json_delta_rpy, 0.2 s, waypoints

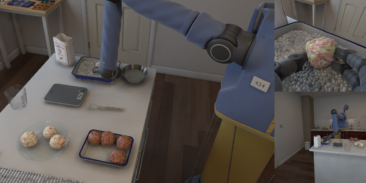R -13 -1001 934, -45 -78 -42, -87 50 0, 46, tips 0 -35 176, 15 35 178, -15 32 178. Base. Camera 1088 -60 1890, -67 -40 -62, -55 83 6

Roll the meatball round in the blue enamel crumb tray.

{"arm": {"position": {"x": 1.4, "y": 2.4, "z": -1.1}, "rotation": {"roll": -0.1, "pitch": 0.0, "yaw": -0.2}, "grip": 0.20, "thumb": {"thumb_x": 0.0, "thumb_y": 3.4, "thumb_z": -0.7}, "index": {"index_x": 0.0, "index_y": -3.3, "index_z": -0.4}, "middle": {"middle_x": 0.0, "middle_y": -0.3, "middle_z": 0.1}}}
